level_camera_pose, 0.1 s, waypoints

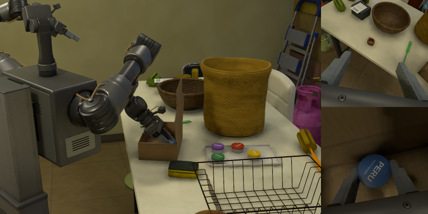R 28 766 1696, 68 73 -10, -14 0 -99, 51. L -415 380 2045, 67 60 42, 54 -1 -84, 78. Base. Camera 800, -1 34 94, 100 2 0
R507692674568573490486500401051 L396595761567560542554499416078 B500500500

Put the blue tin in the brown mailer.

R507694674568573491486500401061 L396595761567561542553500415078
